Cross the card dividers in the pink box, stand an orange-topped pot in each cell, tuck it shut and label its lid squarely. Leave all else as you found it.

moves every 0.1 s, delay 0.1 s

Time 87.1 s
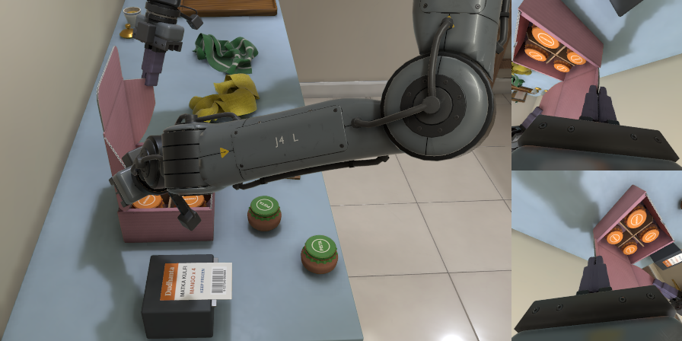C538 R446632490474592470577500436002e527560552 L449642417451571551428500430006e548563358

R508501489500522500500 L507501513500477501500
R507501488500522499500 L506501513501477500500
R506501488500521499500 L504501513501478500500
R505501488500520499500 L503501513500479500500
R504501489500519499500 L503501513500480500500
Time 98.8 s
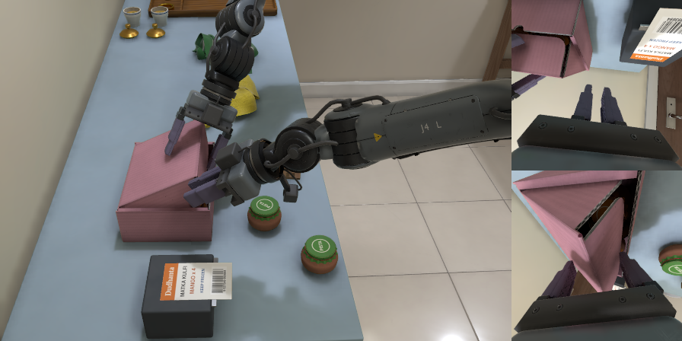C538 R469655453463581454590543502080e517554545 L474641413421560513485501401020e581561364

R505501499501501486500 L464510497495498480500
R507503499501500486500 L467509496495498481500
R510506500500499485500 L473508498496499483500
R512510499500500486500 L481506498497499488500
R512513499500500489500 L488503498498499492500
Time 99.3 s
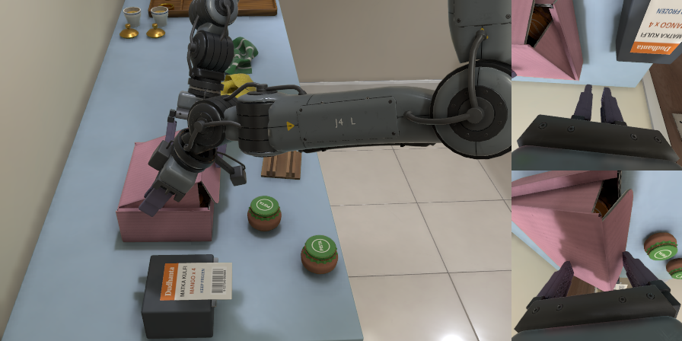C538 R472655453484588455598519502091e513553540 L456646412446584505488498401020e561568369

R510514500500500493500 L497503499
R507513500500500496500
R505511500
R504510500 L501500500
R503508500
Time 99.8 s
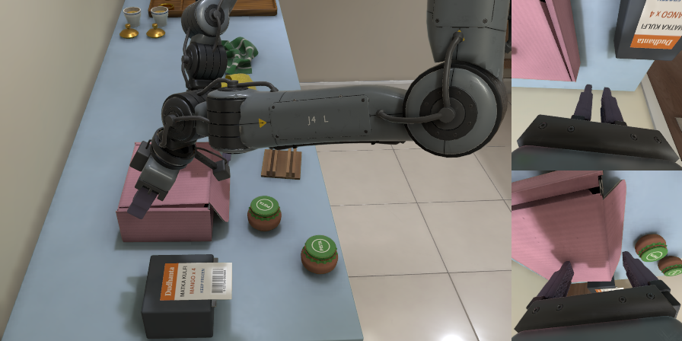C538 R475661453494589454600508502090e514554534 L453647411452588503488497401020e556570372

hold
hold
hold
hold
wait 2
L501500499
